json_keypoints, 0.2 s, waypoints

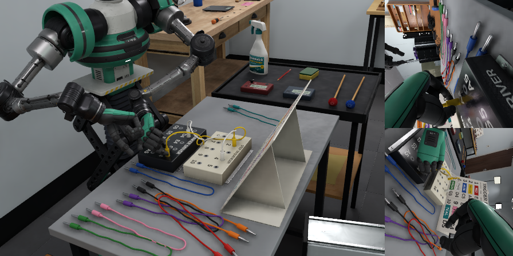R 457 -349 988, 57 -4 -82, 8 100 0, 8, tips 15 30 124, 16 63 125, 6 44 74, -10 40 66, -21 39 60. L 391 -161 866, 75 26 -60, -34 94 -2, 0, tips 13 -37 124, 16 -58 125, 6 -45 63, -10 -42 56, -22 -42 51. Base. Camera 1230 -990 1550, -58 67 -46, 78 63 -7
{"right": {"points": [389.2, -344.0, 1086.6, 455.9, -363.5, 987.7, 458.2, -335.3, 987.8], "thumb": [14.9, 30.1, 124.4], "index": [15.7, 63.0, 125.1], "middle": [6.3, 43.7, 74.2], "ring": [-10.1, 40.0, 66.2], "little": [-21.3, 39.0, 59.9]}, "left": {"points": [300.5, -193.2, 938.0, 387.4, -152.1, 865.4, 394.2, -170.9, 865.7], "thumb": [12.8, -36.8, 123.7], "index": [15.8, -58.3, 125.0], "middle": [6.4, -44.7, 62.9], "ring": [-10.2, -42.3, 56.2], "little": [-21.7, -41.5, 50.8]}, "base": [0.0, 0.0, 0.000]}

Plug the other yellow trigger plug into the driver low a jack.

{"right": {"points": [389.8, -344.2, 1086.6, 456.4, -363.5, 987.7, 458.8, -335.4, 987.8], "thumb": [15.2, 30.7, 124.1], "index": [15.5, 63.5, 125.1], "middle": [5.5, 43.7, 74.2], "ring": [-10.4, 40.2, 65.6], "little": [-21.0, 39.0, 60.3]}, "left": {"points": [301.5, -192.6, 931.7, 387.8, -151.0, 858.7, 394.7, -169.7, 858.9], "thumb": [19.9, -73.3, 104.2], "index": [23.3, -22.6, 104.3], "middle": [6.3, -44.7, 62.7], "ring": [-10.2, -43.3, 55.8], "little": [-21.3, -41.5, 50.7]}}
